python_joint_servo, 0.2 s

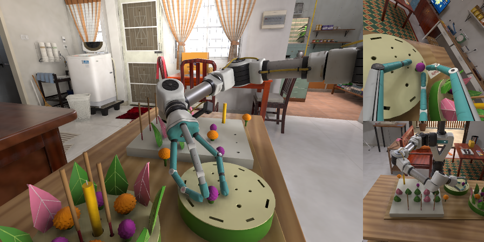R joints 97 27 -102 83 -27 61 161, 512 159 854, -46 75 -47, 75 61 24, 35, tips 0 -44 199, 9 9 200, -13 8 198. Torso joints 188. Camera 490 442 1105, 22 -91 -35, -97 -23 0
arm.servo_j([1.692, 0.480, -1.784, 1.445, -0.478, 1.070, 2.810])
arm.gripper.move(0.035)
arm.move_thumb(0.000, -0.044, 0.199)
arm.move_index(0.009, 0.009, 0.200)
arm.move_middle(-0.013, 0.008, 0.198)
torso.move(0.188)

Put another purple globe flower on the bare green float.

arm.gripper.move(0.029)
arm.move_thumb(0.000, -0.041, 0.200)
arm.move_index(0.009, 0.006, 0.200)
arm.move_middle(-0.010, 0.006, 0.200)
